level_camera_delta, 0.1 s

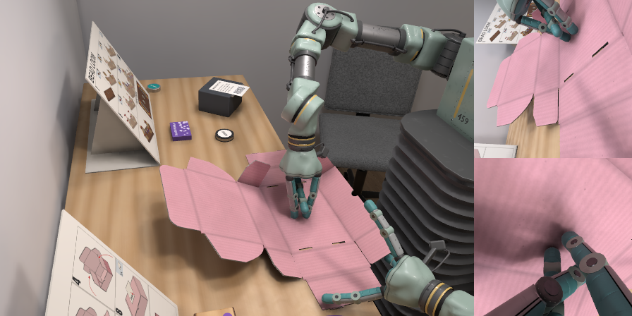R 173 653 742, 6 97 -25, 25 -26 -93, 27, tips 0 34 130, 12 12 155, -13 6 155. L 260 608 570, -60 17 78, 72 54 43, 142, tips 0 109 127, 95 -55 129, -95 -55 129. Base. Camera 675, 2 57 82, 100 -4 0

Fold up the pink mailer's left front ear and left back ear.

R501515501502500500505t500500500i500499500m492503500 L478492515507498491500t500500501i500500500m500500500 B500500500
